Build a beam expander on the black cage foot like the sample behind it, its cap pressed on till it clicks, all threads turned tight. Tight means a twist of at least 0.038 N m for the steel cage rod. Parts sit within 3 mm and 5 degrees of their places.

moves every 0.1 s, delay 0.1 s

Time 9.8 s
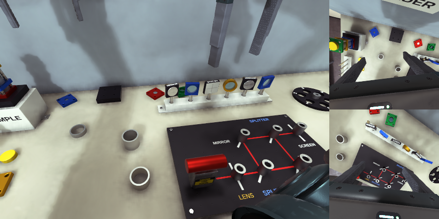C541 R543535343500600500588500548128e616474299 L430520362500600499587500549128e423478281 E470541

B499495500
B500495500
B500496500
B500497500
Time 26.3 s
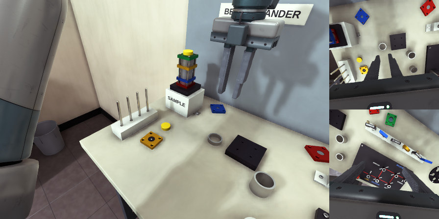C535 R616538263500600500591500460128e625476178 L541548345501600500572500430021e458477333 E523535

L439500533e448510510
L439500533500501501500e450512508
L438499533e451513506
L439499534e452514505
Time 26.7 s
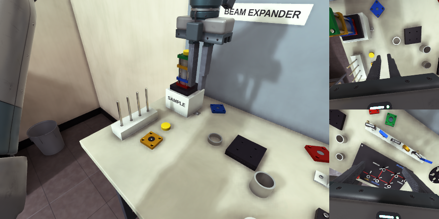C535 R616538263500600500591500460128e625476178 L522548357501600500571499430022e440480336 E523535

L439499533e453515503
L439499534e455516502
L439501533e457517501
L442507532e459521503
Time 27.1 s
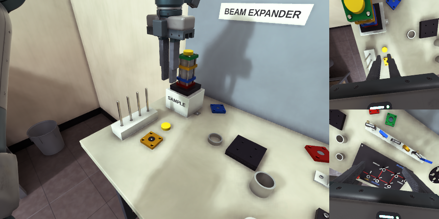C535 R616538263500600500591500460128e625476178 L502548368501600500571499430022e424485337 E523535

L447515528e462530508
L462522521e471531510
L476525512e481525509
L489519505
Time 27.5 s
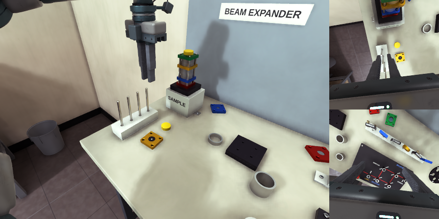C535 R616537263500600500591500460128e625476178 L487553377501600499571499430022e411493339 E523535

hold
hold
hold
hold
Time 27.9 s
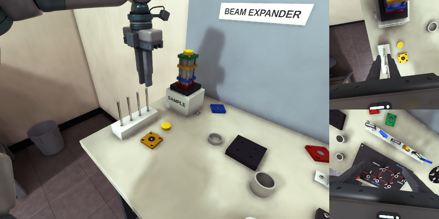C535 R616537263500600500591500460128e625476178 L485557378500600500571500430022e409497341 E523535

hold
hold
L500499499
L501499499
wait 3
L499510499
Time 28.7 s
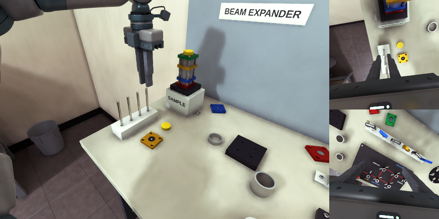C535 R616537263500600500591500460128e625476178 L485557378500600500571500430022e409497341 E523535

L498521499
L498532499
L499536499e496514507
L499533499e497512506
